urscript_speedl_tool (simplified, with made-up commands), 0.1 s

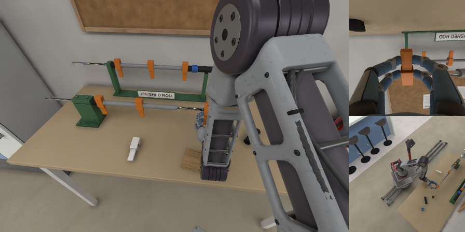R 146 456 462, 10 9 99, -99 0 10, 17, tips 18 -16 144, 18 16 144, -18 20 145, -18 -20 145. Base. Head 30 44. Camera 561, 0 69 72, 100 0 0

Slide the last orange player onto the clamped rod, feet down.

speedl(in_tool([0.000, 0.023, 0.000, 0.00, 0.00, 0.00]), a=5)
rq_move(252)
set_thumb([0.000, 0.000, 0.000])
set_index([0.000, 0.000, 0.000])
set_middle([0.000, 0.000, 0.000])
set_ring([0.000, 0.000, 0.000])
set_base([0.000, 0.000, 0.00])
set_head([0.00, 0.00])
